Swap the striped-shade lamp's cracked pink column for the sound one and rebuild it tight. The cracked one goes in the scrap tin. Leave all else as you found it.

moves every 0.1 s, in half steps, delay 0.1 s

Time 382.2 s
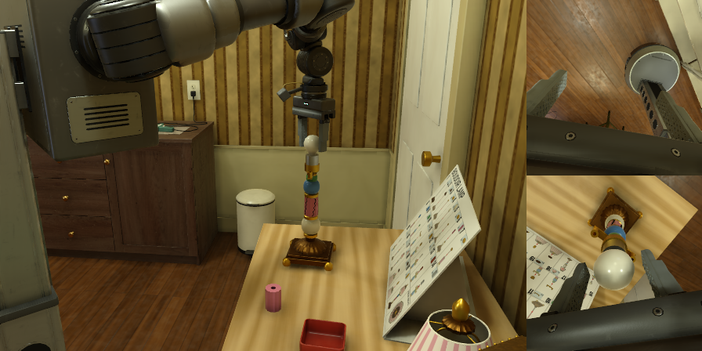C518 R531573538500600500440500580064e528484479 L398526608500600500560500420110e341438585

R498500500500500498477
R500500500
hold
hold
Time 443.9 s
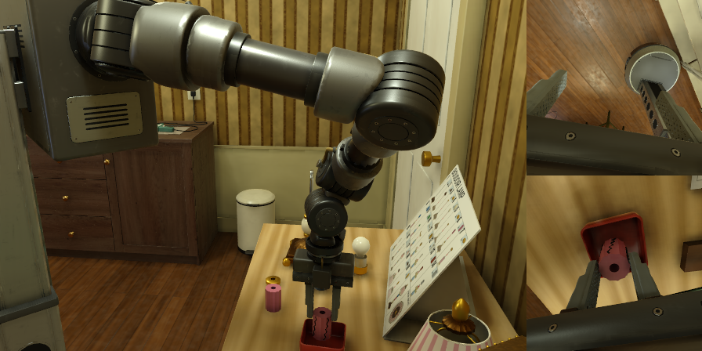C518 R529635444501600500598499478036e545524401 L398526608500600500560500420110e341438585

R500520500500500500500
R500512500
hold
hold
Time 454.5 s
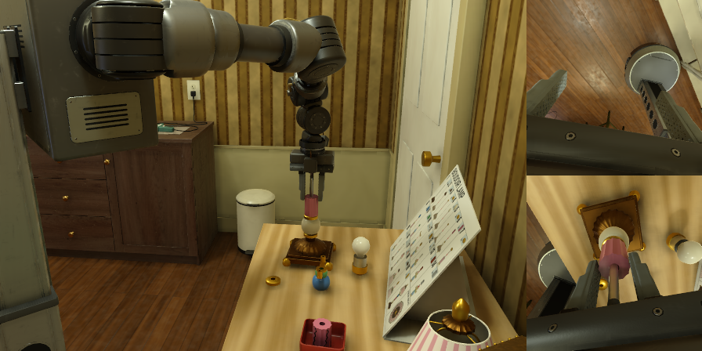C518 R531608538500600500598500479036e527509484 L398526608500600500560500420110e341438585

hold
R500492500
R500480498
R500458498
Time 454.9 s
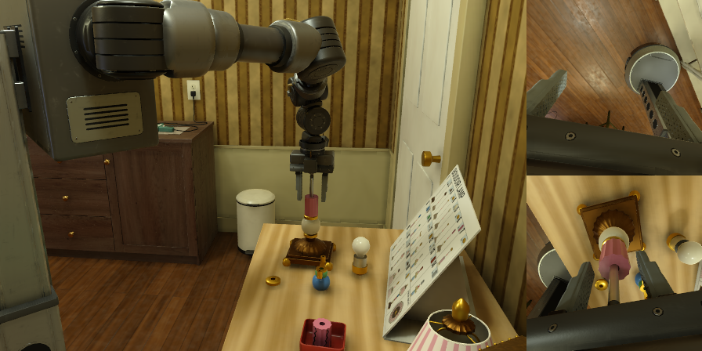C518 R531608538500600500598500479053e526509484 L398526608500600500560500420110e341438585

R500434500
R500414502500500500505
R498408498
R497418492
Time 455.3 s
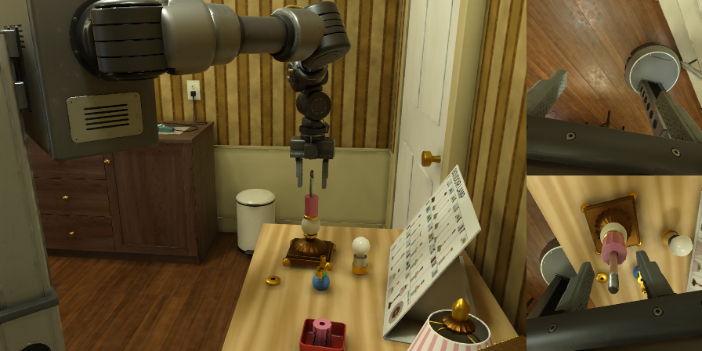C518 R531594538500600500598500479053e529498481 L398526608500600500560500420110e341438585

R494444483
R488476464e517474474
R481504445e530486457
R473530430e534508452
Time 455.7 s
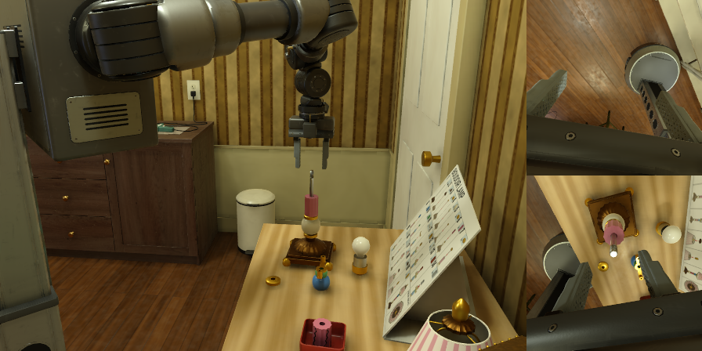C518 R530585535500600500598500479058e531492478 L398526608500600500560500420110e341438585

R464554421
R457572422
R455582426
R454588436
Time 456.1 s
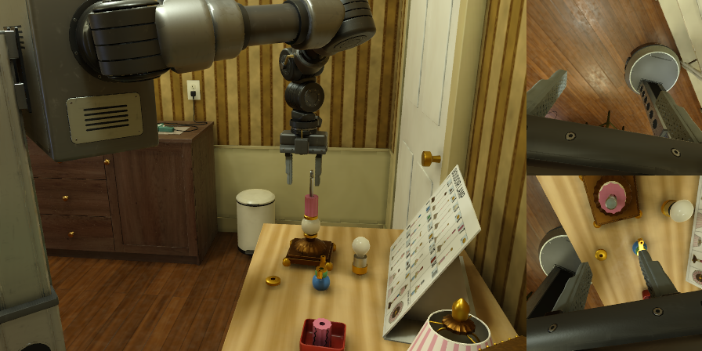C518 R523594520500600500598500479058e538496468 L398526608500600500560500420110e341438585

R455592444
R453598454
R456600462
R457606470
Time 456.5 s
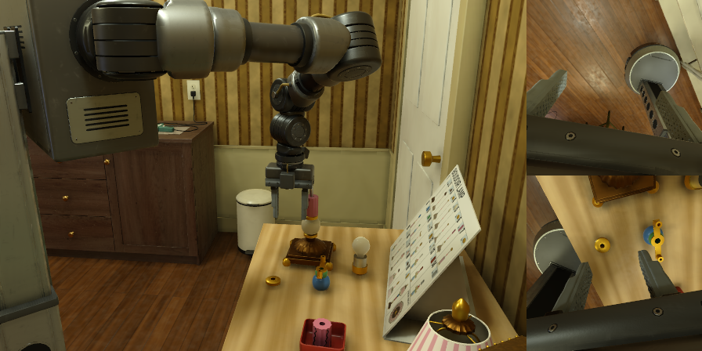C518 R513614508500600500598500479058e539514465 L398526608500600500560500420110e341438585

R462608479
R470608486e475580509
R477600493e470572512
R486582496
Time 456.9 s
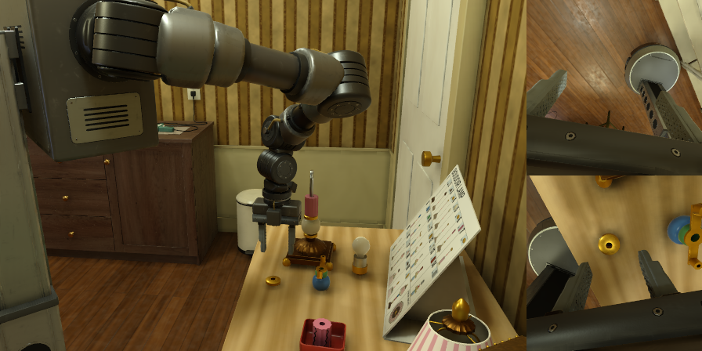C518 R507632505500600499598500479058e536526466 L398526608500600500560500420110e341438585

R494556499
R500532500
hold
hold
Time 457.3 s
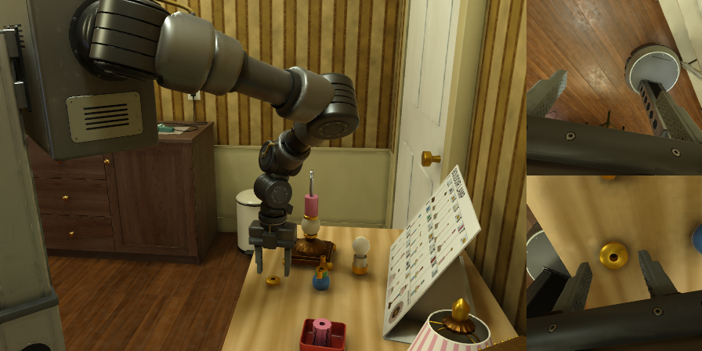C518 R505645504500600500598500478058e532535467 L398526608500600500560500420110e341438585

hold
R498506500
R498514500
R498522500
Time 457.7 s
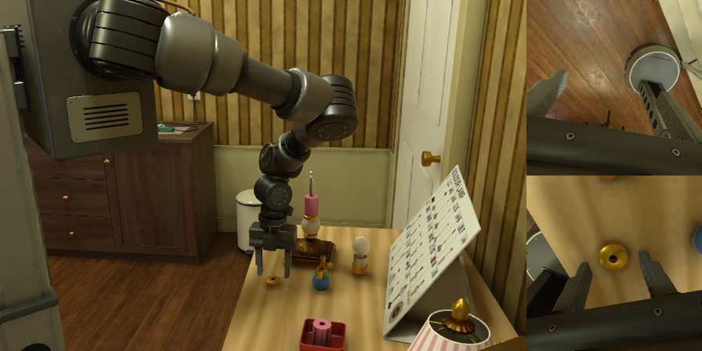C518 R505646504500600500598500479058e532536467 L398526608500600500560500420110e341438585

R500524500
R500520500
R500514500
hold
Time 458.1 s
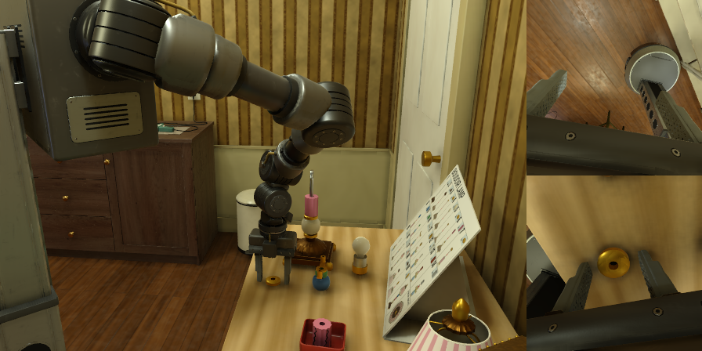C518 R505650504500600500598500479058e530539467 L398526608500600500560500420110e341438585

hold
R500500502
R500500502500500500477
R500500500
hold
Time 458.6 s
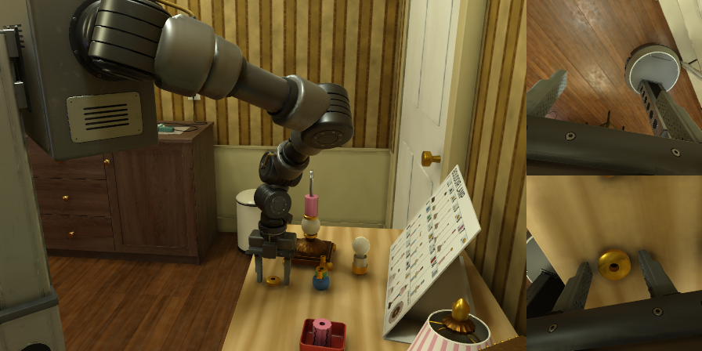C518 R505651505500600500598500479058e530539467 L398526608500600500560500420110e341438585

hold
hold
R500500500500500500496
hold
hold
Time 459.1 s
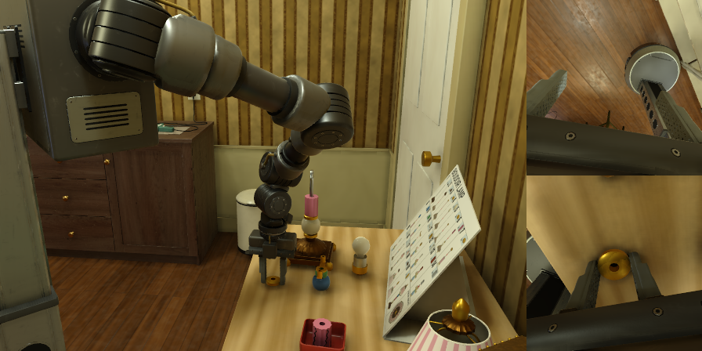C518 R505651504500600500598500479037e530539467 L398526608500600500560500420110e341438585

R500488500
R500472500
R502444502
R503420504
R509400511
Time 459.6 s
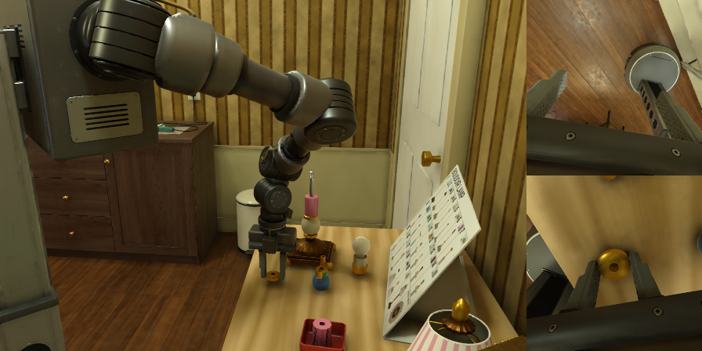C518 R505646505500600500598500479037e532536467 L398526608500600500560500420110e341438585

R512388516
R517386522e519412508
R521386527e515410508
R526390534e509412509
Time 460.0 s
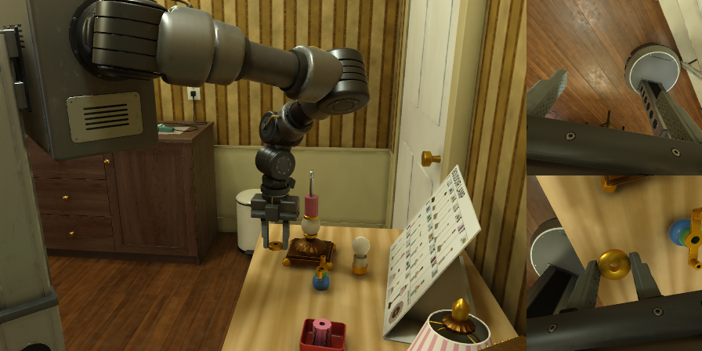C518 R508622508500600500598500479037e537516467 L398526608500600500560500420110e341438585

R529392538e505414505
R535396543
R538400549
R541404556
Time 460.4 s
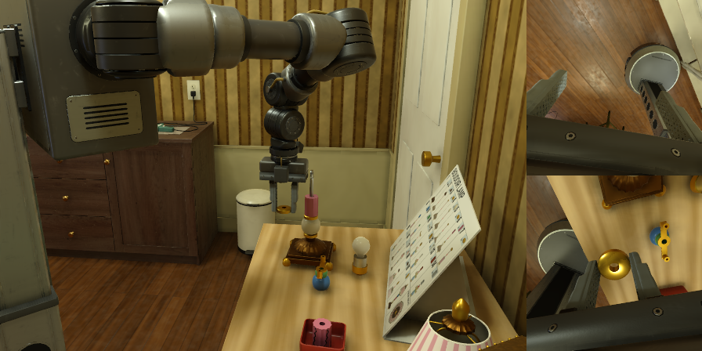C518 R514601516500600500598500479037e538501469 L398526608500600500560500420110e341437585

R547412560
R552424567
R553438571
R550462567
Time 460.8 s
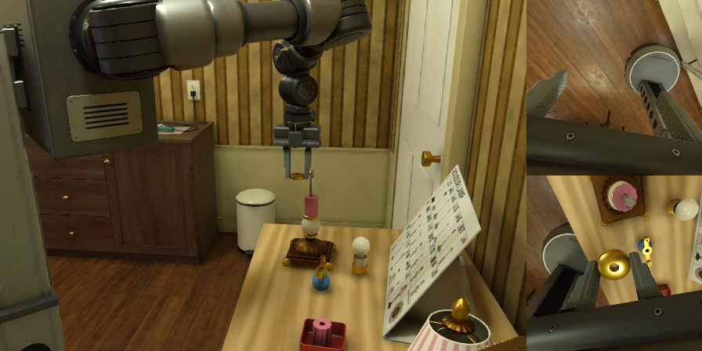C518 R522586526500600499598500479037e535492472 L398526608500600500560500420110e341437585

R542488554
R528510534
R516520518
hold
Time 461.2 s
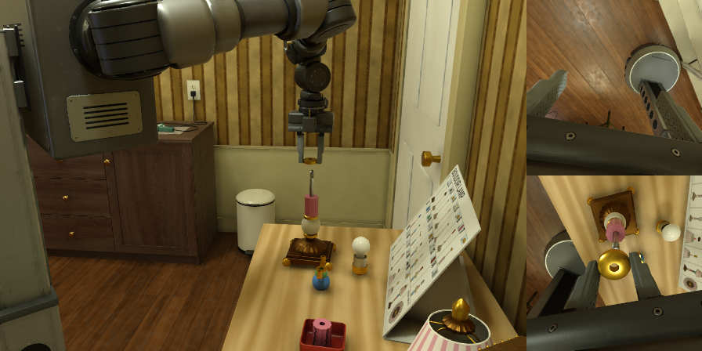C518 R530583537500600499598500479037e529492481 L398526608500600500560500420110e341437585

R502506500
hold
hold
hold
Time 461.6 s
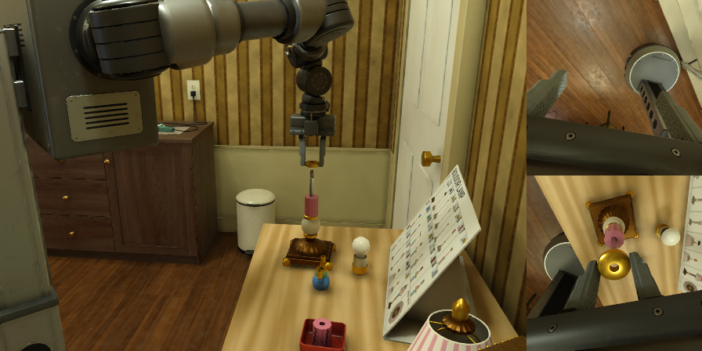C518 R531584538500600500598500479037e529492481 L398526608500600500560500420110e341437585

R500508500
R500516500
R500518500
R500516500502500498500
